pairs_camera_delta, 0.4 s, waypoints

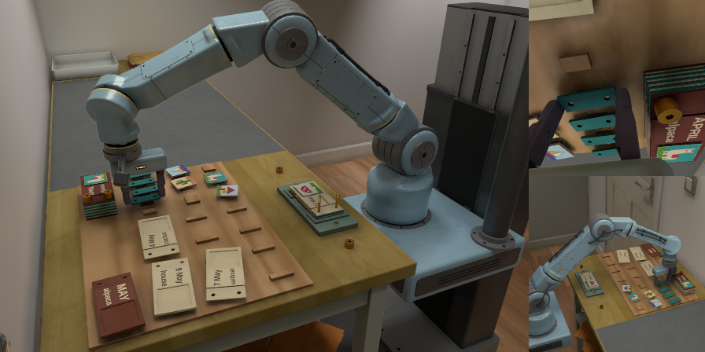R -267 42 885, 0 89 45, -90 20 -39, 58. Camera 1247, -1 -89 -45

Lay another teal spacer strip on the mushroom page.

position x=+50 y=-45 z=-30 rotation rx=+0.0 ry=+0.4 rz=+0.3 grip=-4
